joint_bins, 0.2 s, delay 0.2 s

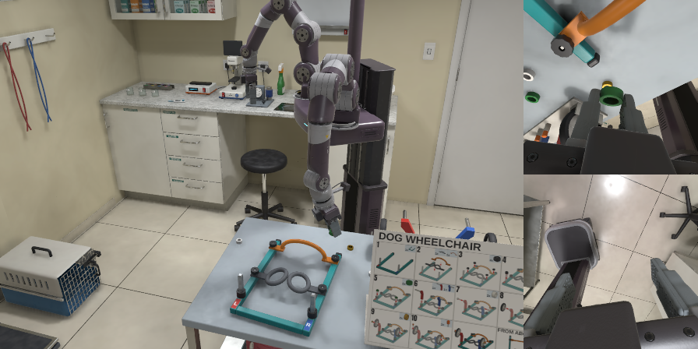R joints 42 3 27 117 0 33 -42, 279 -386 334, 0 0 -100, 0 -100 0, 94. L joints 56 45 41 89 -34 25 -17, 171 442 101, -34 -9 -93, 10 -99 6, 27. Torso joints 915. Base. Camera 653 1548 898, -19 -88 -44, -97 22 -2

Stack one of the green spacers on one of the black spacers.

128 128 128 128 128 128 128 255 114 126 123 124 108 124 105 46 128 128 128 128
